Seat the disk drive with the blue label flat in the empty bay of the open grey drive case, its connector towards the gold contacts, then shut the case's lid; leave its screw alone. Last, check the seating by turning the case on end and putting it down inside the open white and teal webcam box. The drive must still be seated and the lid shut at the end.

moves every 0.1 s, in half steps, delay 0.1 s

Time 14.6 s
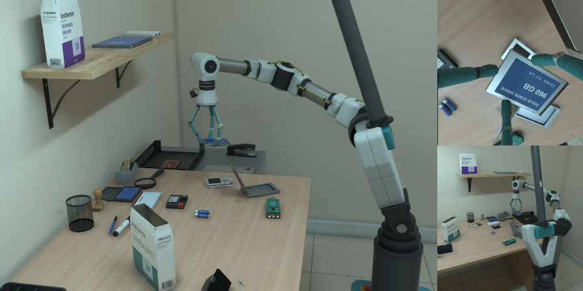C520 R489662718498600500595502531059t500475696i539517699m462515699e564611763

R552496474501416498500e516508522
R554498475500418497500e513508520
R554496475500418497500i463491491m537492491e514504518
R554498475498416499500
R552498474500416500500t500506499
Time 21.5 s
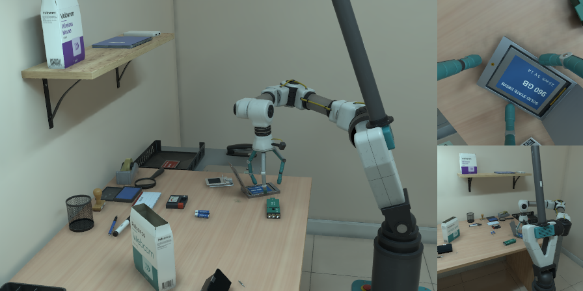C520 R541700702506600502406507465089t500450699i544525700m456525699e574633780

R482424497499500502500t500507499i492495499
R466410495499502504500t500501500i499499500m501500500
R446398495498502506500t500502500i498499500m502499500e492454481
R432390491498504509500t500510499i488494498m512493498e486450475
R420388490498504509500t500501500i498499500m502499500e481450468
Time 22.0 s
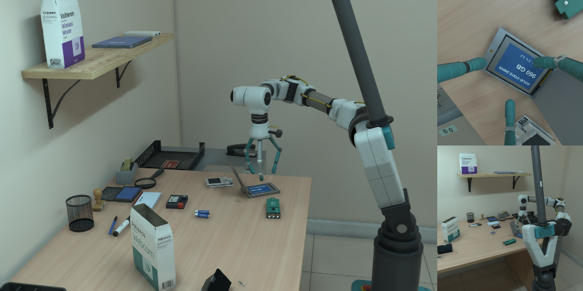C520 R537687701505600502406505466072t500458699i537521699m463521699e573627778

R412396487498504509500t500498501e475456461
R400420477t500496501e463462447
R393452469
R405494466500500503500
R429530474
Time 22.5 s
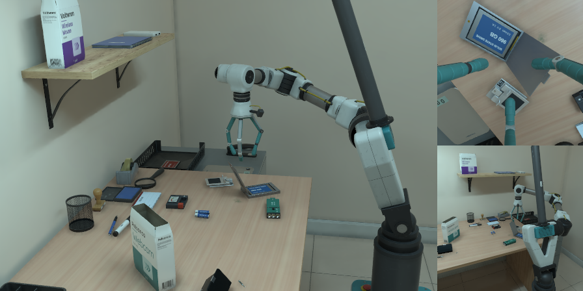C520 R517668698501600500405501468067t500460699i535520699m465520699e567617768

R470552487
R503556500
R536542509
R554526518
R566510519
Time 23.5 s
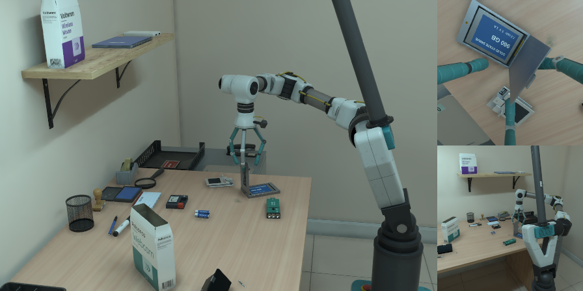C520 R523679701499600500405499468067t500460699i535520699m465520699e570623775

R543532513
R543536513
R540538513
R540538510
R538538509
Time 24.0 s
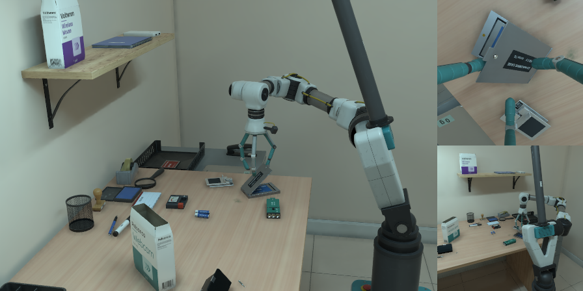C520 R533686704499600500405499468068t500460699i535520699m465520699e576627780

R537538511
R539532512
R539522512
R530512507
hold
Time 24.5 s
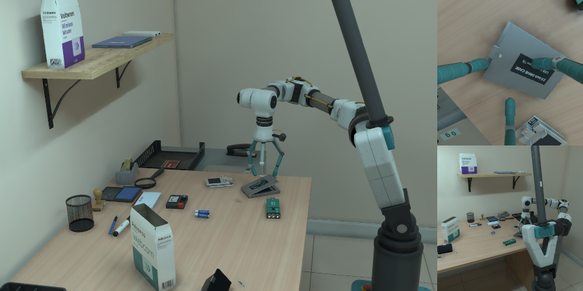C520 R540694707499600500405500468068t500460699i535520699m465520699e581631785

hold
hold
hold
R488498486503500492500t500494500i505503500m495503500
R474498475505500484500t500489500i510506500m490506500e454494465
R461500465507500478500t500484500i514508500m486508500
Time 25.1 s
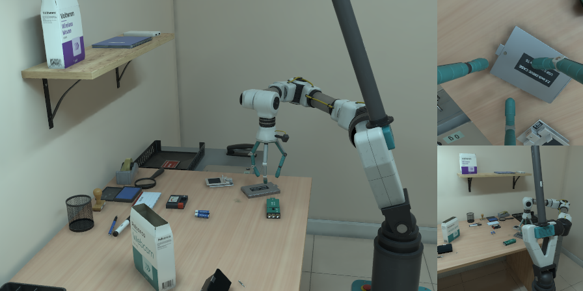C520 R542695707500600500405500468070t500459699i536521699m464521699e581631785

R458502463508500476500t500484500i515509500m485509500
R459502464510500477500t500489500i510506500m490506500
R461504465510500477500
R466506469507500480500
R471510476505500486500
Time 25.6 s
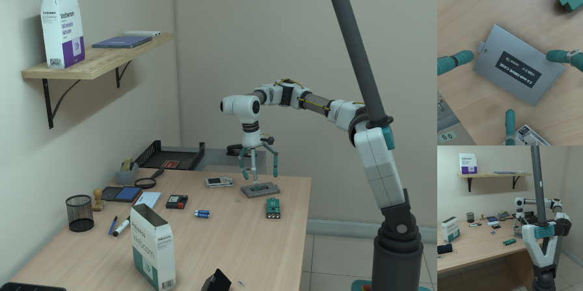C520 R535695701517598506407518468112t500438699i554531700m446531699e567630773

R479514482503500492500
R484518488
R489522492501500498500
R492522494
R495520496
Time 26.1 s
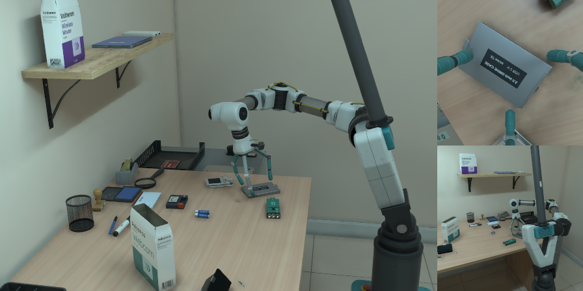C520 R530698697524597508408525469112t500438699i554531699m446531699e561632767

R500518497
R501512498
hold
hold
Rt500503500i497499500m503499500
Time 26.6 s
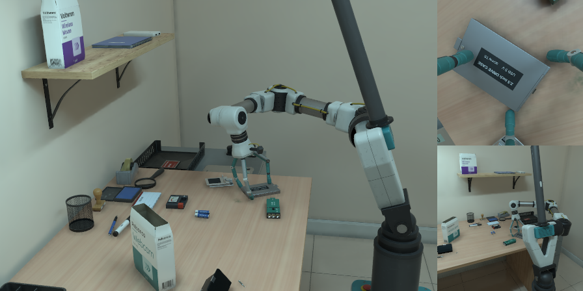C520 R529702697524597508408525469112t500438699i554531699m446531699e560634766

Rt500508500i492496500m508496500
Rt500512500i489494500m511494500
Rt500512500i489494500m511494500
Rt500511500i489494500m511494500
Rt500501500i494498500m506497500
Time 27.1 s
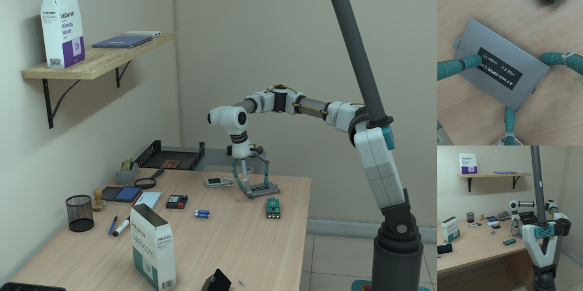C520 R529702697524597508408525469091t500452700i547526699m453526699e560634766

Rt500504499i487494499m513494499
Rt500508498i480491498m520490498
Rt500510499i479490498m521490498
hold
Rt500502500
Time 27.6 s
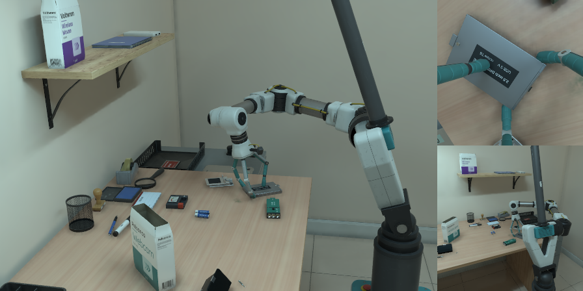C520 R529702697524597508408525469079t500463698i546520699m454519699e560634766

Rt500493501i492502500m508502500
R501496498t500493501i490502500m510502500
R501484498i489502500m511502500
R501470498i486502500m514502500
R501458498i485501500m516501500
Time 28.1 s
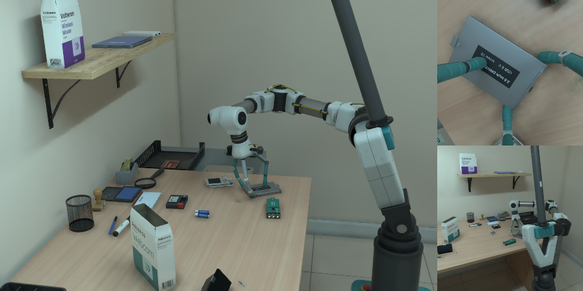C520 R529701697524597508408526469085t500457699i546522700m454522700e560634766

R502450497i483500499m517500499e502474497
R501440496i481498499m519498498e504460495
R501426496i480497498m520497498e509438494
R502416497i478496498m522496498e510436493
R501412498i477495498m523496498e510440490
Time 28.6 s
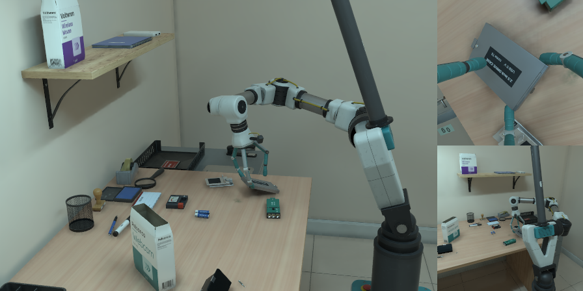C520 R529690697524597508408525469086t500457699i546525700m454525700e561627765

R501410498i475495497m524495497e514436491
R500410497i474494497m526495496e517434490
R494406495498500506500i473494496m527494496e517438490
R488402493496500512500i471493496m528494496e518448493
R480400490494500518500i470493496m529494496e520456497
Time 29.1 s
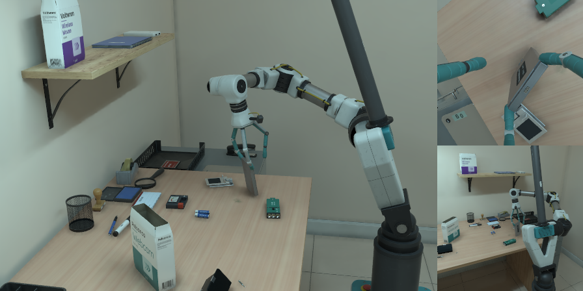C520 R529672697523597508408524469084t500457699i545524700m455524700e564613763

R477400488493500522500i469492495m530494495e520458497
R478414489494500521500i467492495m532493495e517466498
R483434490494500518500i466492495m533493495e514474501
R488460493i464492494m535493494
Ri462492494m536492494
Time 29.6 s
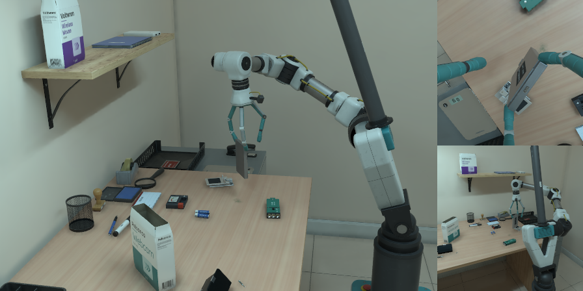C520 R523655695509599503406510468084t500457699i546523700m455523700e568604762

Ri461492493m537492493
Ri459492493m538492493
R501498498i458492492m540492492
Ri457492491m541492492
Ri456492491m543491491
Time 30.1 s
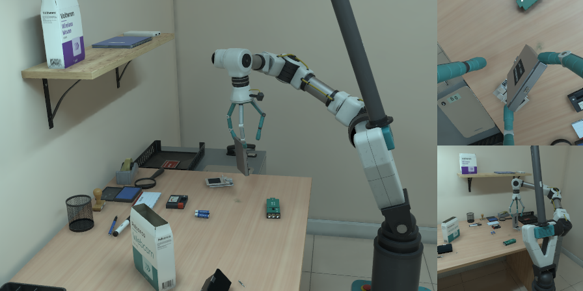C520 R523653695508600503406509468084t500457699i545523700m455523700e568603762

Ri454492490m544491491
Rm545491490
Ri453492490m546491490
Ri452492490m547491490
Ri451492490m548491490
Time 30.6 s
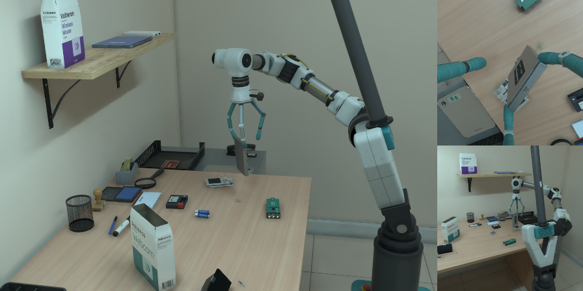C520 R523653695508600503406509468084t500457699i545523700m455523700e568603762

Rm549491490
Ri450492490
Ri450493489
Rm550492489
Ri449494489
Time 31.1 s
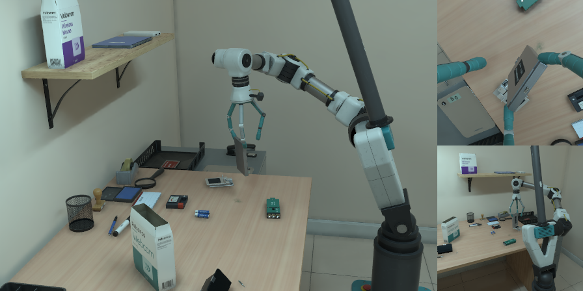C520 R523653695508600503406509468084t500457699i545523700m455523700e568603762

hold
Ri449494489m550493489
Ri449494489
Rm551493489
Ri449494489m551494489
Ri449494489
hold
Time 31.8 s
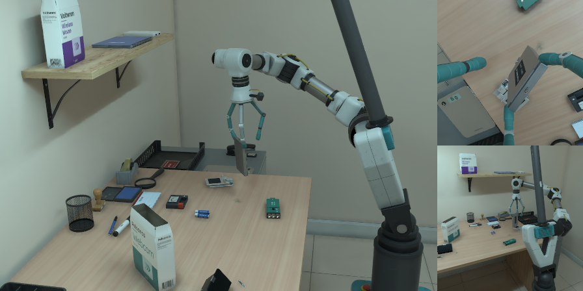C520 R523653695508600503406509468084t500457699i545524700m455524700e568603762

Ri448495489
Rm552495489
hold
hold
Rm552495489
hold
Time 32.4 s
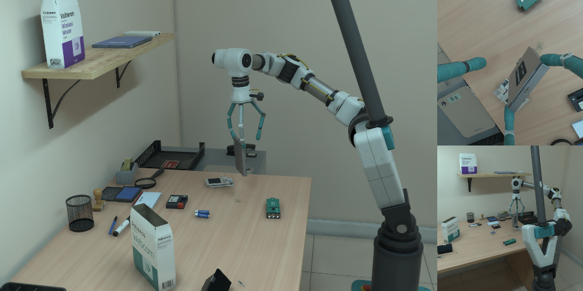C520 R523653695508600503406509468085t500457699i545527700m455525700e568603762

hold
Rm553495489
Ri449492489
hold
hold
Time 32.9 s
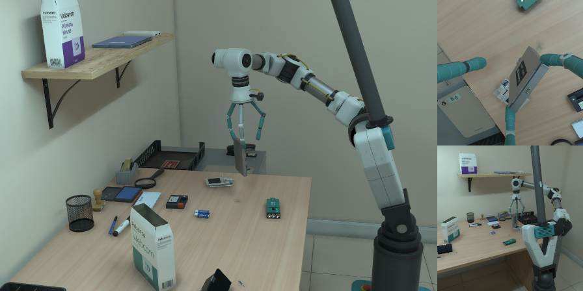C520 R523653695508600503406509468086t500457699i545526700m455527700e568603762

hold
Rm552492488
hold
hold
hold
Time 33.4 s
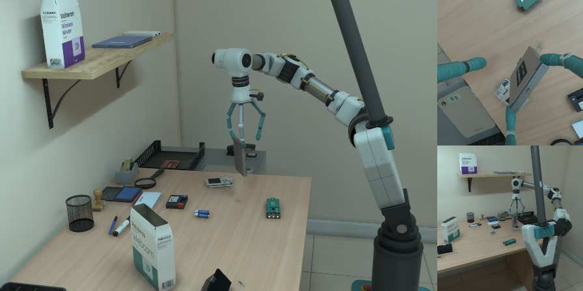C520 R523653695508600503406509468086t500457699i545526700m455527700e568603762

hold
Ri449492489m552492489
Rm552491489
hold
hold
hold
Rm551491489
hold
hold
hold
hold
Ri449491489m551490489
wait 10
Rm550489489
hold
hold
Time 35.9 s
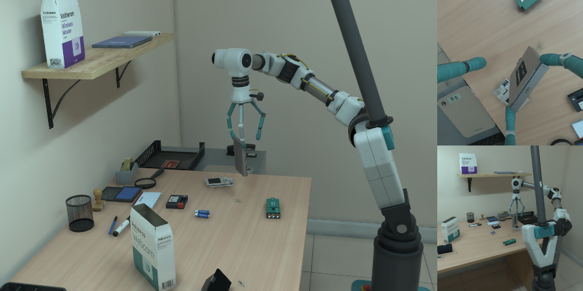C520 R523653695508600503406509468086t500457699i545526700m455526700e568603762

Ri450491489
hold
hold
hold
hold
hold
hold
hold
hold
hold
Rm551490489
hold
Ri450490489
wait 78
Ri451490489
hold
hold
R498474489500496503500
R494448481500494503500
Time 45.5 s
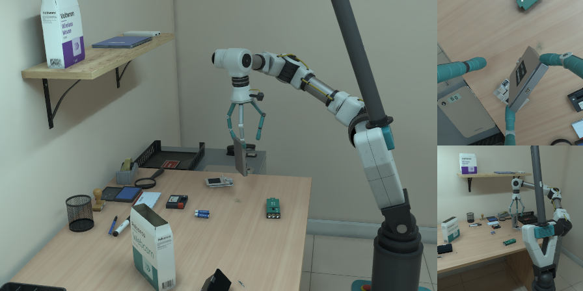C520 R523653695508600503406509468085t500457699i545526700m455526700e568603762

R488412469499488504500
R486390459499486504500
R482378451499484504500e489448432
R478376443499482504500e491440418
R470390427499482504500i450490489
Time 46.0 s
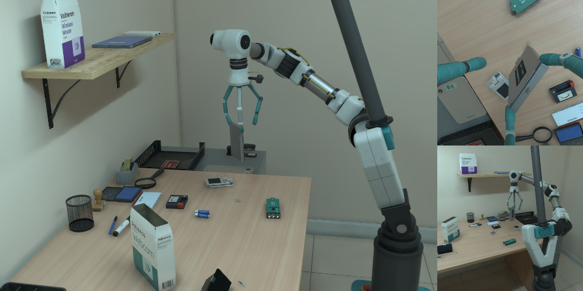C520 R519635688506600503409506460085t500457699i545526700m455526700e566596754

R462410411498480506500
R454446395498482506500e471472386
R452476391498484506500e472484391
R459496404499488504500
R469502429499490504500
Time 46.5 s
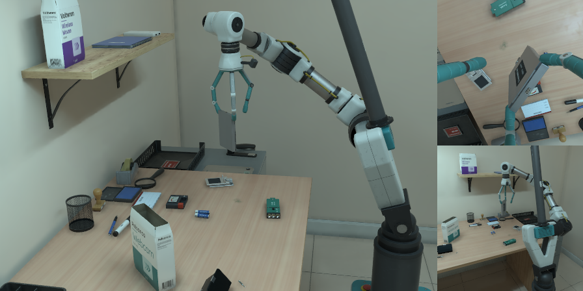C520 R510621669503600502415503448085t500457699i545526700m455526700e562587731

R483502457
hold
hold
R501496498
hold
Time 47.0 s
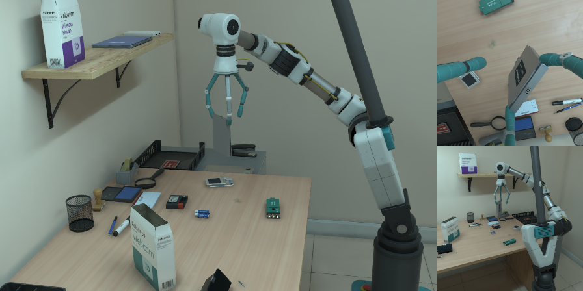C520 R507622662501600501416502445085t500457699i545526700m455526700e560587722

hold
hold
hold
hold
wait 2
B501503500
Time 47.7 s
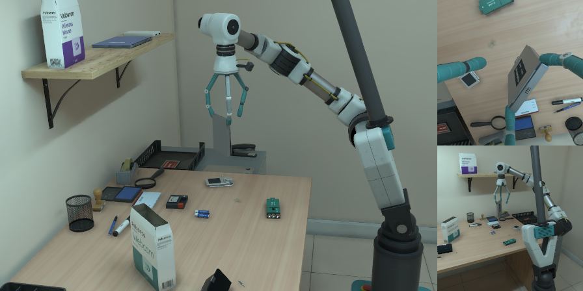C520 R507622662501600501416502445085t500457699i545526700m455526700e560587722

B502510500
B504520500
B506530500
B508539499
B509546499
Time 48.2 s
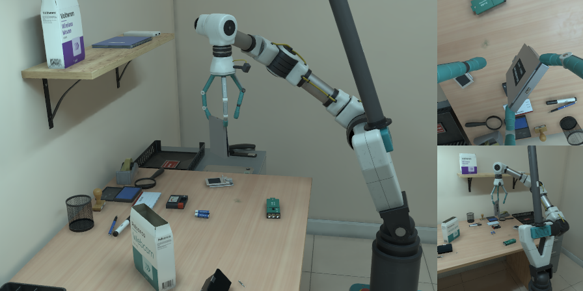C520 R503622655501600501416501445085t500457699i545526700m455526700e556587715

B511553499
R502496497500500500500 B512559500
B513564500
B514568500
B515571499
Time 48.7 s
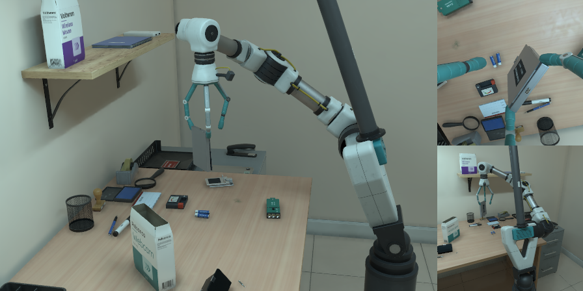C520 R490622627501600501416502446085t500457699i545526700m455526700e544587689

R501498498 B515572499
B515571499
B515569500
B514567500
B513563500
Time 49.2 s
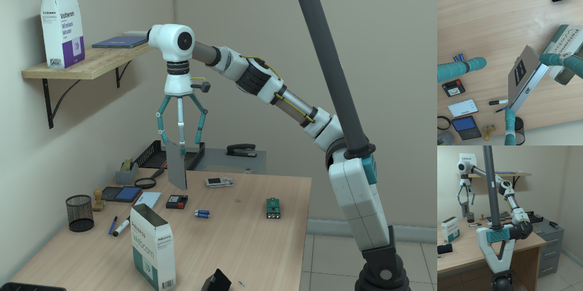C520 R473622594501600501416502446085t500457699i545526700m455526700e528587657

B512558499
B510551499
Ri450491489 B509543500
B507534500
B505526500
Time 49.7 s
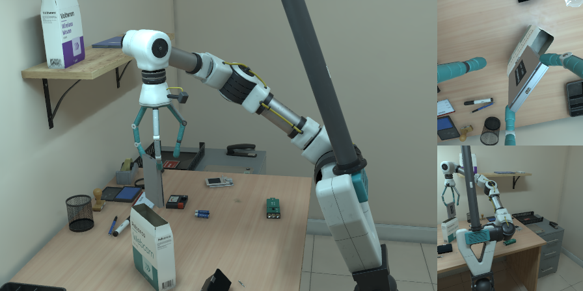C520 R461622569501600502416502446085t500457699i545526700m455526700e515587632

B503517500
hold
hold
hold
hold
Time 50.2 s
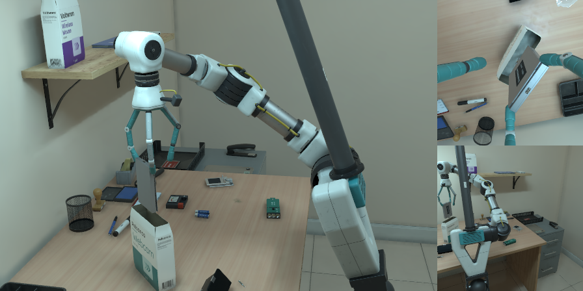C520 R458622565501600501416502446085t500457699i545526700m455526700e512587625

hold
hold
hold
hold
hold
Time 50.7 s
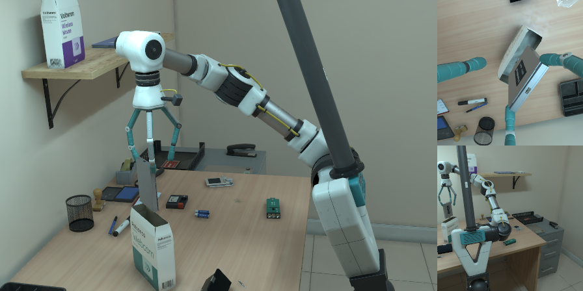C520 R458622565501600501416502446085t500457699i545526700m455526700e511587625

R502498497
hold
hold
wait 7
Ri450490489
hold
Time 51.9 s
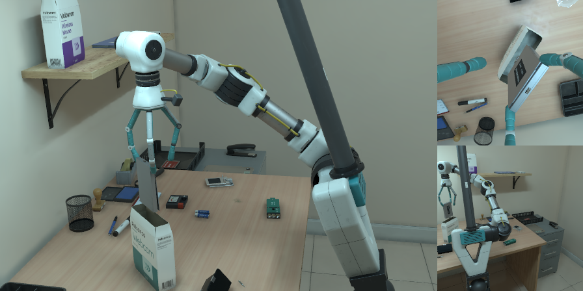C520 R458622565501600501416502446085t500457699i545526700m455526700e511587625

hold
hold
hold
hold
hold
hold
hold
hold
hold
hold
hold
hold
Ri450491489
hold
hold
Rm551491489
hold
hold
Rm551490489
hold
hold
hold
hold
hold
hold
hold
hold
hold
hold
hold
hold
hold
hold
hold
hold
hold
hold
hold
hold
hold
hold
hold
hold
hold
hold
hold
hold
hold
hold
hold
Ri450490489
hold
hold
hold
hold
hold
hold
hold
hold
hold
hold
hold
Ri450491489
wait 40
Ri450490489
hold
hold
hold
hold
hold
hold
hold
hold
hold
hold
hold
Ri450491489m550490489
hold
hold
hold
hold
hold
hold
hold
hold
hold
hold
hold
hold
hold
hold
hold
hold
hold
hold
hold
Ri450490489
hold
hold
hold
Rm551490489
hold
hold
hold
hold
hold
hold
hold
hold
hold
hold
Ri450491489
hold
hold
hold
hold
hold
hold
hold
hold
hold
hold
hold
R501516496
R498532496500498500500
R500548497
R500554497
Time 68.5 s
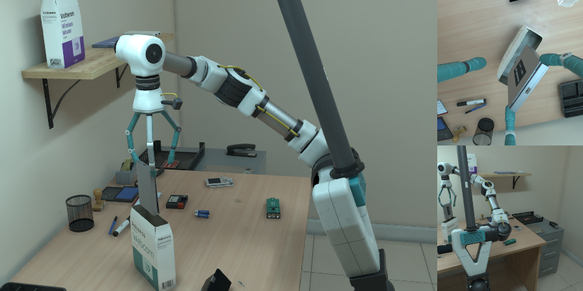C520 R458625565501600501416502445086t500457699i545526700m455526700e511588626

R502560497499500502500
R502566497498500503500
R501576498495500506500
R501584498494500508500
R502588497493500510500e495538554
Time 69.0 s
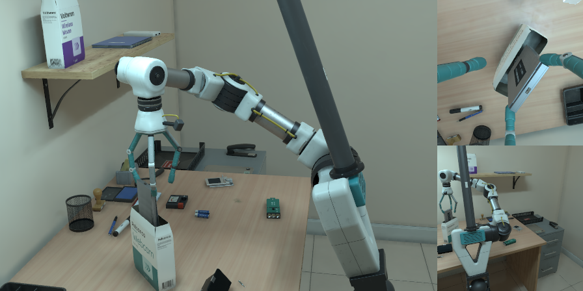C520 R458639565499600500416499445086t500457699i545526700m455526700e509594632

R501590496492500511500e494542551
R501588496492500511500e494542548
R501584496492500511500e495544546
R501576496492500511500
R500566497492500514500
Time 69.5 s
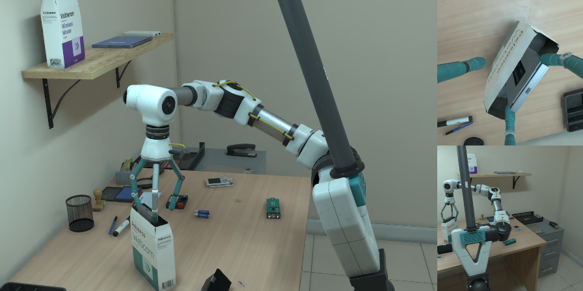C520 R457658564492600495417490446085t500457699i545526700m455526700e508602643

R501558496491500516500
R500554497491500516500
R500548497490500513500
R501540496493500510500
R501532496495500506500
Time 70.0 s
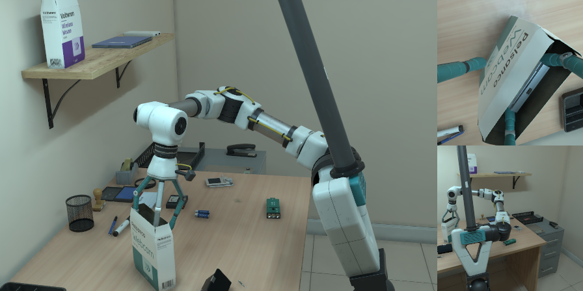C520 R456670563482598489418479447085t500457699i545526700m455526700e508608650

R501526496
R502522497
R501520498m551491489
hold
R501506498
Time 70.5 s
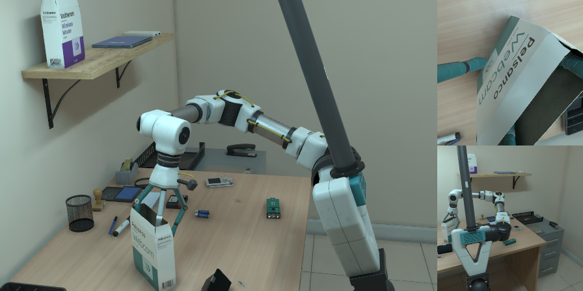C520 R456676563480597487419476447086t500457699i545526700m455526700e508612653

R506502502502500497500i450490489
R512502504506500492500
R517500508508500489500
R518500509510500487500
R520500510508500486500
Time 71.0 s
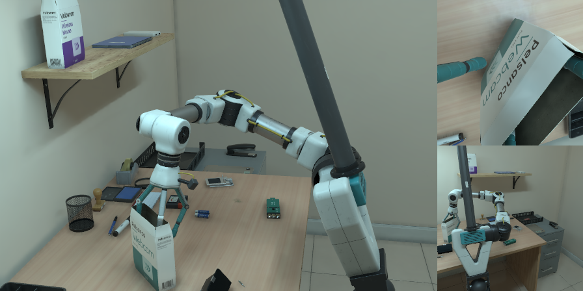C520 R457675564483598489418480447086t500457699i545526700m455526700e508611652

R520500510508500486500
R517500510510500487500
R517500508508500489500
R514502505
R508502503504500495500
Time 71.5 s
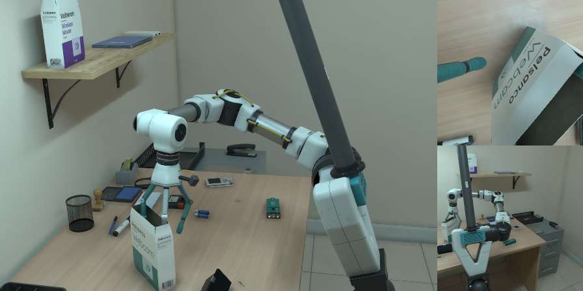C520 R461675567491599494417489446085t500457699i545526700m455526700e507611651

R504502501
hold
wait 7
Rt500491501i457495492m544495492
Rt500485500i462498493m539498493
R503502500t500484500i467501495m534501495
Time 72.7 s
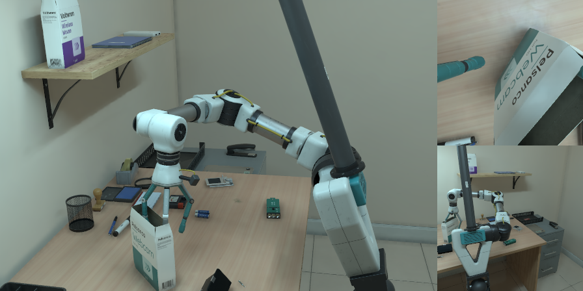C520 R462675567492600495416490446090t500451700i545526700m455527700e507610650

Ri468501495m533501495
Ri470500496m531499495
Ri471498496m530497496
Ri473497497m528496496
Ri474496497m527496497
Ri476496497m525496497
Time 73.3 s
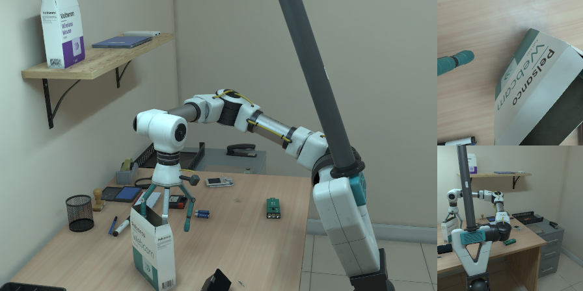C520 R462675567492600495416490446102t500438700i546532699m455532700e507610651

Ri477496498m523495497
Ri478496498m522495498
Ri480496498m520495498
Ri481496498m519495498
Ri483496499m517496499
Ri485496499m516496499
Ri486496499m514497499
Ri487496499m513497499
Ri489496500m511497500
Ri490496500m510497500
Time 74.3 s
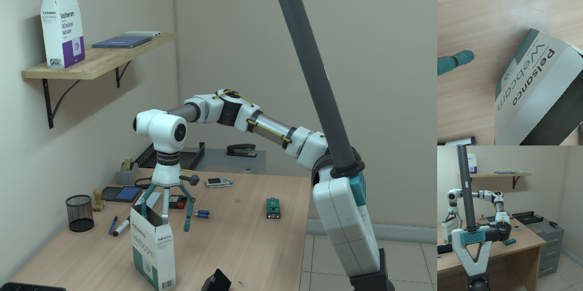C520 R462675567492600495416491446102t500438700i546531699m454530699e507611651

Ri492497500m509498500
Ri493498500m507498500
Ri494498500m506499500
Ri496499500m505499500
Ri497499500m503500500
Ri499500500m502500500
Ri500500501m501500501
Ri501500501m500500501
Ri502500500m499500500
Ri502500500m497501500
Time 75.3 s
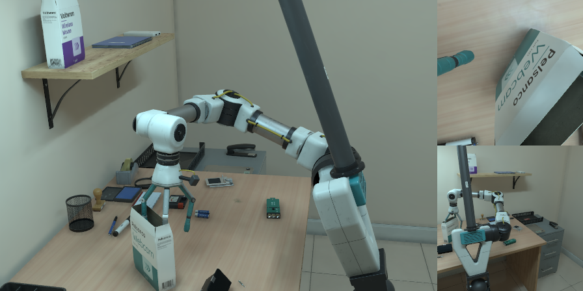C520 R462675568492600495416491446103t500438700i548530700m452530700e507611651

Ri503501500m496501500
Ri504501500m495501500
Ri505501499
hold
Ri505501499
hold
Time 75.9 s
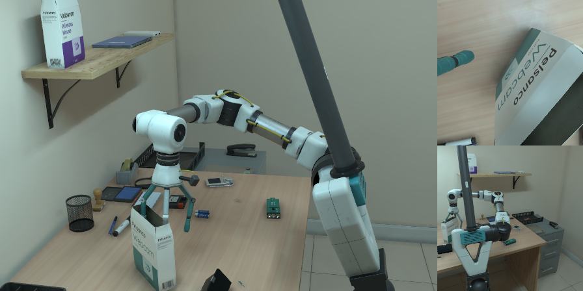C520 R462676568492600495416491446109t500438700i552531700m447531700e507611651

R504498498i504501499
Ri504501499m499500499
Ri505501499
R504498498m498500499
Rm497501500
Rm496501500
Ri506500500
Rm496500499
Ri506500499
hold
Rm495500500
R501496498m494500500
R501480498i507500499e503492500
R500458497e505480494
R498434496i507500499m494500499e509470492
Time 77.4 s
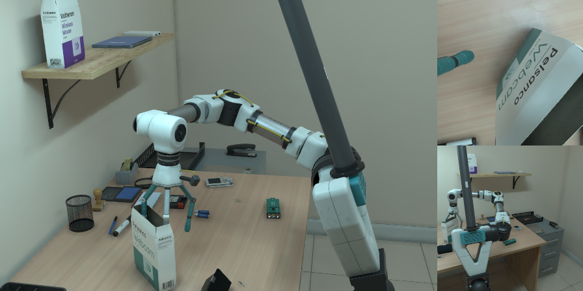C520 R463675568493600495416491446109t500438700i553531700m448531700e507610651

R499422494
R499418494i507501499m493501499
R498418493
R492412491i500501500m500501500
R487402488i496500501m504500500
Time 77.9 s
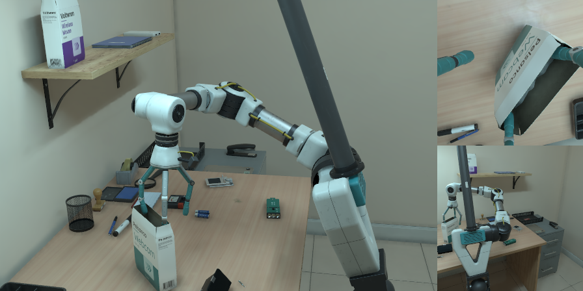C520 R462661567492600495416491446117t500438700i559531699m442531699e509603648

R481388486i495500501e507454455
R479382482e507450445
R480396483i498500500
R486418485
R492450491
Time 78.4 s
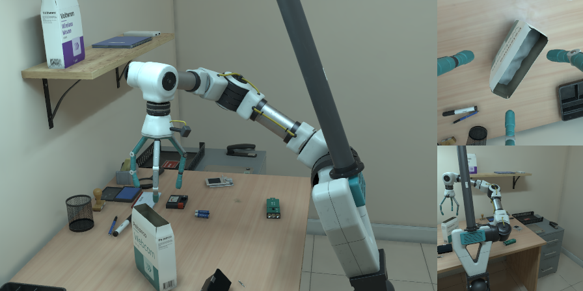C520 R458639565493600495416491446112t500438700i554531700m446531699e511594639

R496474495
hold
hold
hold
hold
